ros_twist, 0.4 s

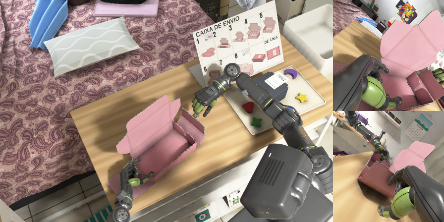R 545 -192 78, 1 47 -88, 0 88 47, 33, tips 15 14 125, 15 80 125, 6 43 74, -10 40 66, -22 40 59. L 510 125 65, 4 -98 -19, -100 -4 1, 43, tips 19 -7 124, 15 -86 126, 7 -43 74, -10 -40 66, -21 -39 59. Base. Camera -99 410 1347, 48 -33 -81, -62 -78 -5

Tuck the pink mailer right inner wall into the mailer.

right_twist: {linear: {x: -0.004, y: 0.122, z: -0.007}, angular: {x: 0.23, y: 0.00, z: 0.05}}
right_gripper: {position: 0.015}
right_thumb: {thumb_x: 0.001, thumb_y: 0.033, thumb_z: -0.003}
right_index: {index_x: 0.001, index_y: -0.036, index_z: -0.003}
right_middle: {middle_x: 0.001, middle_y: 0.000, middle_z: -0.002}
right_ring: {ring_x: 0.000, ring_y: 0.000, ring_z: -0.005}
right_little: {little_x: 0.000, little_y: 0.000, little_z: -0.003}
left_twist: {linear: {x: 0.000, y: 0.001, z: 0.000}, angular: {x: 0.00, y: 0.00, z: 0.00}}
left_gripper: {position: 0.045}
left_thumb: {thumb_x: 0.000, thumb_y: 0.000, thumb_z: 0.000}
left_index: {index_x: 0.000, index_y: 0.000, index_z: 0.000}
left_middle: {middle_x: -0.003, middle_y: 0.000, middle_z: 0.000}
left_ring: {ring_x: 0.000, ring_y: 0.000, ring_z: 0.000}
left_little: {little_x: 0.000, little_y: 0.000, little_z: 0.000}
cmd_vel: {linear: {x: 0.000, y: 0.000}, angular: {z: 0.000}}
